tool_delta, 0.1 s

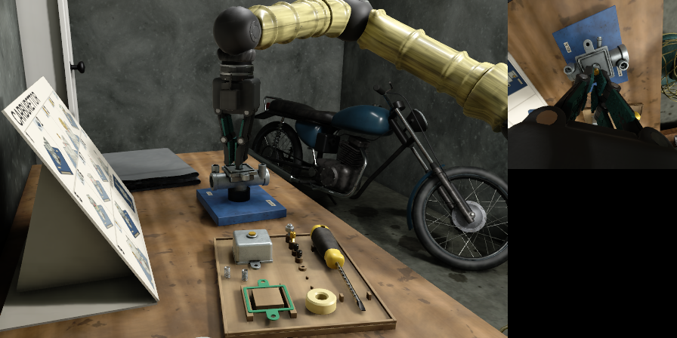R -32 224 859, -1 100 -1, 96 0 -27, 8. Camera 1164, 0 28 96, 100 -1 0

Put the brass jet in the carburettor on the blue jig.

R499501499500500500510
